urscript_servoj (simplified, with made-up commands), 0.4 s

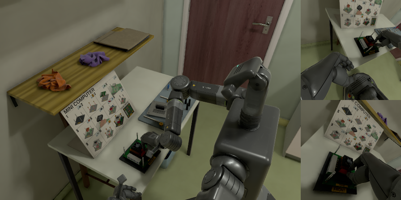R joints 89 5 -105 113 39 -108 127, 418 28 71, 21 -4 -98, 93 -31 21, 0, tips 15 40 123, 17 51 125, 6 45 63, -10 43 56, -22 42 50. L joints 36 88 -50 118 118 -47 22, 332 255 95, -42 -66 -62, -90 23 37, 20, tips 15 -29 124, 21 -64 125, 4 -64 125, -12 -65 122, -27 -67 109. Torso joints 249. Base. Camera 43 653 990, 37 -67 -64, -87 -49 0
right: servoj([1.5486, 0.0867, -1.8388, 1.9723, 0.6771, -1.8786, 2.2150])
right: rq_move(255)
right: set_thumb([0.015, 0.040, 0.123])
right: set_index([0.017, 0.051, 0.125])
right: set_middle([0.006, 0.045, 0.063])
right: set_ring([-0.010, 0.043, 0.056])
right: set_little([-0.022, 0.042, 0.050])
left: servoj([0.6304, 1.5280, -0.8687, 2.0634, 2.0620, -0.8159, 0.3808])
left: rq_move(203)
left: set_thumb([0.015, -0.029, 0.124])
left: set_index([0.021, -0.064, 0.125])
left: set_middle([0.004, -0.064, 0.125])
left: set_ring([-0.012, -0.065, 0.122])
left: set_little([-0.027, -0.067, 0.109])
set_torso([0.249])
set_base([0.000, 0.000, 0.0000])

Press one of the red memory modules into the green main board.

right: servoj([1.5474, 0.0948, -1.8481, 1.9782, 0.6648, -1.8621, 2.2057])
right: set_thumb([0.022, 0.066, 0.111])
right: set_index([0.022, 0.025, 0.111])
right: set_middle([0.006, 0.044, 0.063])
left: set_index([0.021, -0.064, 0.126])
set_base([0.000, 0.000, -0.0001])
